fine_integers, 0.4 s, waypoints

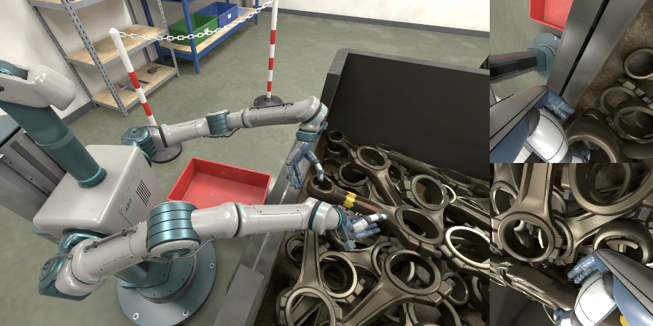R 827 -30 761, 97 24 9, 10 -4 -99, 53, tips 15 13 122, 21 81 123, 4 81 123, -12 82 120, -27 83 106. L 652 109 768, 42 -74 -53, 71 -10 70, 60, tips 15 -11 122, 21 -85 123, 4 -85 123, -12 -86 120, -28 -87 105. Camera 473 -321 1357, -5 65 -76, 100 5 -2
82739,-2979,76129,-12803,9387,-11092,5278,1516,1345,12206,2085,8137,12303,423,8109,12285,-1220,8212,11961,-2746,8343,10596,65161,10871,76821,18013,11265,-500,5962,1521,-1055,12172,2094,-8522,12330,424,-8511,12303,-1225,-8595,11952,-2769,-8687,10500

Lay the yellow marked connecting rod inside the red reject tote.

85761,-1323,75422,-12778,9377,-11088,5302,1528,1333,12205,2079,8113,12303,418,8174,12280,-1223,8192,11960,-2741,8345,10620,66640,8261,74932,18005,11283,-480,5978,1548,-1036,12251,2115,-8475,12330,424,-8564,12304,-1228,-8575,11952,-2778,-8695,10503
